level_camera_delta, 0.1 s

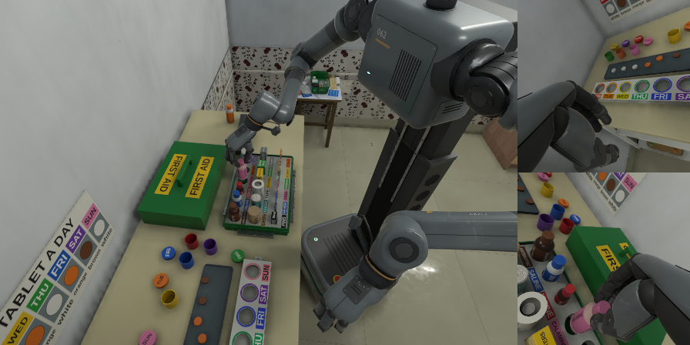R -79 700 716, 1 100 0, -92 1 -39, 14, tips 16 29 124, 25 59 125, 6 60 124, -14 43 56. L 142 639 204, 0 100 0, 80 0 60, 29, tips 17 -24 124, 26 -70 125, 6 -69 125, -13 -40 66. Base. Camera 833, -2 73 69, 100 2 0

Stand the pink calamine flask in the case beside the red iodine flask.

R501507500500500500486t502512497i499493498m500496498r500499500 L500500500500500500499t500500500i500500500r500500500 B500500500
